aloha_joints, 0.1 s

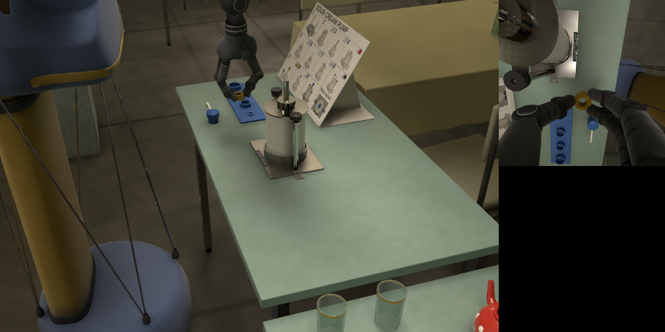R joints 102 25 -118 135 -66 -8 8, 488 -64 171, 0 1 -100, -99 -14 0, 19, tips 0 -22 176, 15 19 178, -15 19 177. Torso joints 787. Base. Camera 336 -1520 876, 10 83 -55, 99 -14 -3
[1.787, 0.429, -2.056, 2.355, -1.147, -0.137, 0.135, 0.12, 0.000, -0.022, 0.176, 0.015, 0.019, 0.178, -0.015, 0.019, 0.177, 0.787, 0.000, 0.000, 0.000]

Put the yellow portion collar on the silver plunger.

[1.858, 0.485, -2.027, 2.347, -1.166, -0.038, 0.082, 0.03, 0.000, -0.012, 0.172, 0.015, 0.011, 0.174, -0.015, 0.010, 0.174, 0.787, 0.000, 0.000, 0.000]
